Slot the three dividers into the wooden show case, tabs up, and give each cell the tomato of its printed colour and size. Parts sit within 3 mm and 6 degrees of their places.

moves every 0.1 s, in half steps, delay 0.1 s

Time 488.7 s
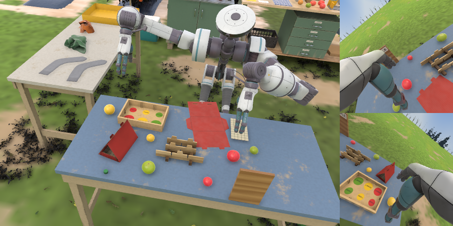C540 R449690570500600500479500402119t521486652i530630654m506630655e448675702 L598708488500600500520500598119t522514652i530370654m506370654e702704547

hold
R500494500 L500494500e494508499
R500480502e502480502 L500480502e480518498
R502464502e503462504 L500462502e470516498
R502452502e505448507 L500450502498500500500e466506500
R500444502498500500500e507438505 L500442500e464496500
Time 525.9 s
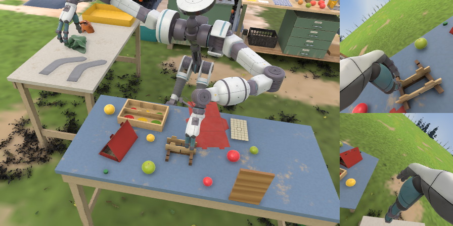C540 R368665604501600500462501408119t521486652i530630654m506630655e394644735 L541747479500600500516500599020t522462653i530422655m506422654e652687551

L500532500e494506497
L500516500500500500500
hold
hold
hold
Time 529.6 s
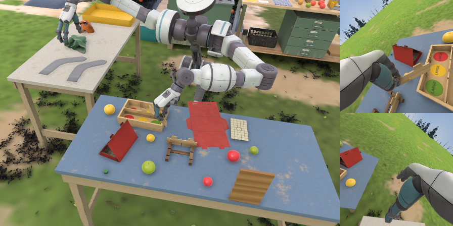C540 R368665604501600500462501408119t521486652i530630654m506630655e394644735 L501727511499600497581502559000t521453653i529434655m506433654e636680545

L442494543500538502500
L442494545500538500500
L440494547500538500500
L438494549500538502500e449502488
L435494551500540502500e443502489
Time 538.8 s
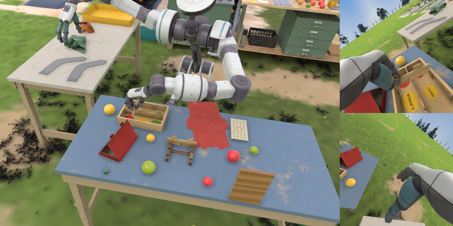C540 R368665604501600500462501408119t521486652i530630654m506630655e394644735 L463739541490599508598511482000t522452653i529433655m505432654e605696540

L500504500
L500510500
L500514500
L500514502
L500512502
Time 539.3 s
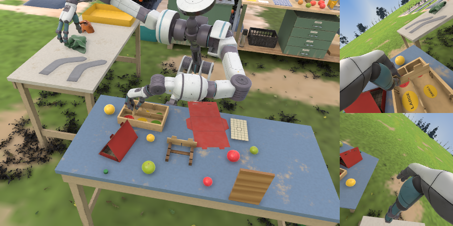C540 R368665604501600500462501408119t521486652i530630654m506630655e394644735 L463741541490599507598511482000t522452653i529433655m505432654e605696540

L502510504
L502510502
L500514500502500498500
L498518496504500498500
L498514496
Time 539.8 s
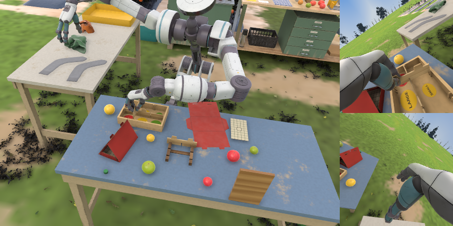C540 R368665604501600500462501408119t521486652i530630654m506630655e394644735 L464744542491599508598511482000t522452653i529433655m505432654e605698540

L500504498502500500500
hold
hold
hold
hold
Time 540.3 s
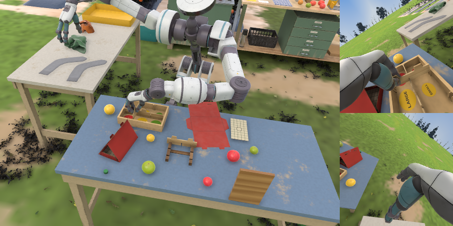C540 R368665604501600500462501408119t521486652i530630654m506630655e394644735 L464745542491599510598511482000t522452653i529433655m505432654e605700541

L498512498502500500500
L497524496506500499500
L498528498
L498524500
L500520500e502502500
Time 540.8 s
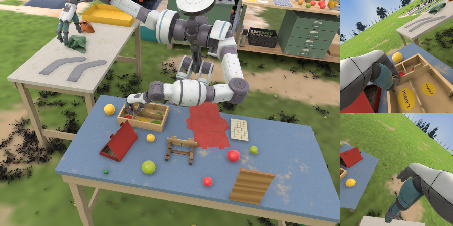C540 R368665604501600500462501408119t521486652i530630654m506630655e394644735 L463749541491599512598511482000t522452653i529433655m505432654e604703541

L500518500
L500514500
L500512500
hold
hold
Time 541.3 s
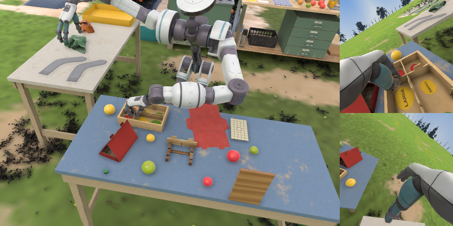C540 R368665604501600500462501408119t521486652i530630654m506630655e394644735 L463754541491599512598511482000t522452653i529433655m505432654e604704541

L500502500
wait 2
Lt501494498i500504498m500502499
Lt500501500i500501500m500501500
Li500499500m500499500
hold
Lt500501500i500499500m500498500
Li500499500
Lt500505500i500495500m500495500
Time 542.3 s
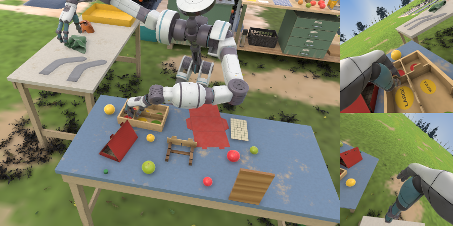C540 R368665604501600500462501408119t521486652i530630654m506630655e394644735 L463754541491599512598511482004t521454653i529431655m505430654e604704541

Lt500506500i500492499m500495500
Li500494499
Lt500502500m500498500
hold
Li501500500
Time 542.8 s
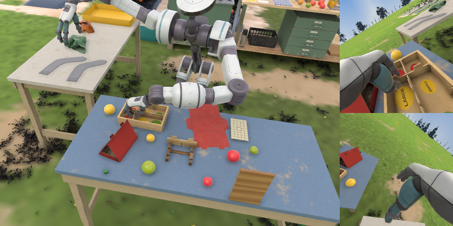C540 R368665604501600500462501408119t521486652i530630654m506630655e394644735 L463754541491599512598511482016t521460653i530424654m505425654e604704541

hold
L500498500
hold
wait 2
L500478500t500502500i500498500m500497500
L502452498500498500500
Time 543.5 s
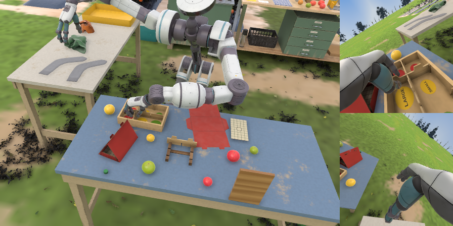C540 R368665604501600500462501408119t521486652i530630654m506630655e394644735 L463754541492599512598511482016t521460653i530424654m505424654e604704541

L511426493500496500500
L524418487500490498500e525450495
L546432473500480498500e551448498
L565456460500468498500e576458505
L574480455500464496500e581472510
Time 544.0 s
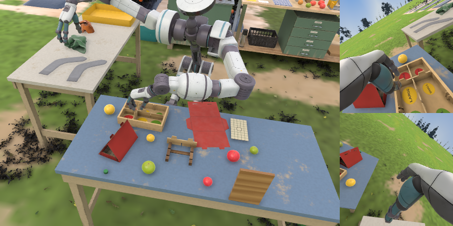C540 R368665604501600500462501408119t521486652i530630654m506630655e394644735 L470736537491599511599510494020t521462653i530422654m505422654e610694540

L572494458500464496500e573474511
L565500462499462494500
L559498465498462496500
L556496467498462496500
L556498469498464496500
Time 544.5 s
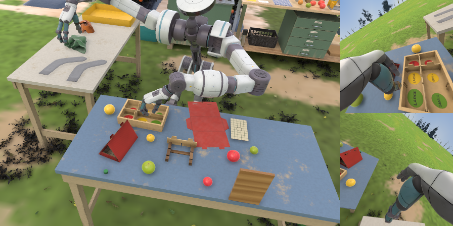C540 R368665604501600500462501408119t521486652i530630654m506630655e394645735 L490734525491599507594506532020t521462653i530422654m505422654e632687544

L554498468499464494500
L552500468501462494500e537482513
L550498468498462496500e535482512
L550498468498464496500e533486512
L552500470499464494500
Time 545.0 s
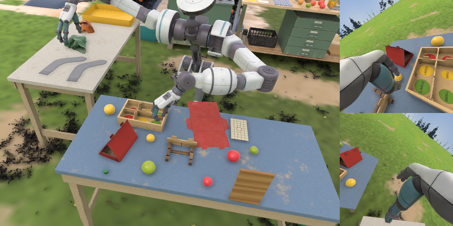C540 R368665604501600500462501408119t521486652i530630654m506630655e394644735 L502734517492600505580503560020t521462653i530422654m505422654e641684547

L552498468499462494500
L554500468499462494500
L554500468498464496500
L556502467498464496500e519492508
L559506465499462494500e519490508
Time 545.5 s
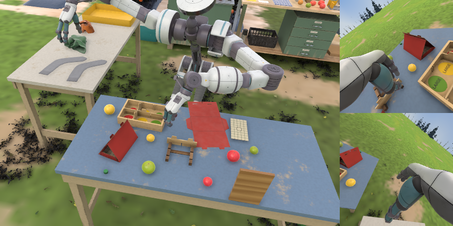C540 R368665604501600500462501408119t521486652i530630654m506630655e394644735 L517733508495600502555501584020t521462653i530422654m505422654e648683549

L561510463499462494500e517496508
L565514460499464494500e521500511
L572526458501466494500e521506511
L570528456498468496500e521506511
L559530463498478496500
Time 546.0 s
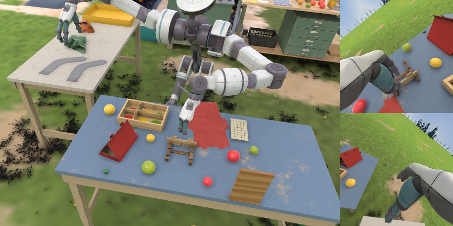C540 R368665604501600500462501408119t521486652i530630654m506630655e394644735 L535738497499600501524499597020t521462653i530422654m505422654e654682552

L541520475500488498500
L522510487
hold
hold
hold
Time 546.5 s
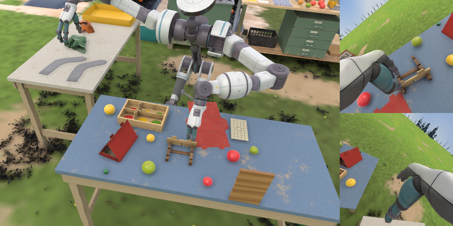C540 R368665604501600500462501408119t521486652i530630654m506630655e394644735 L543742492500600501516499599020t521462653i530422654m505422654e658684554

hold
hold
L500516500498500500500
L498534498
L498546498
L498546498e494510497
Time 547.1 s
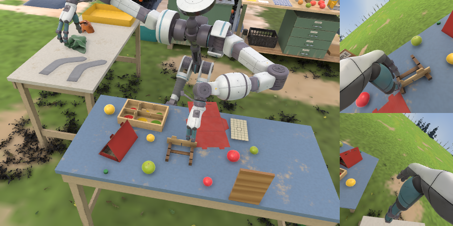C540 R368665604501600500462501408119t521486652i530630654m506630655e394644735 L543745492500600500516500599020t521462653i530422654m505422654e657686554

L500540500e498510500
L500530500e498510500
L502516500
hold
hold
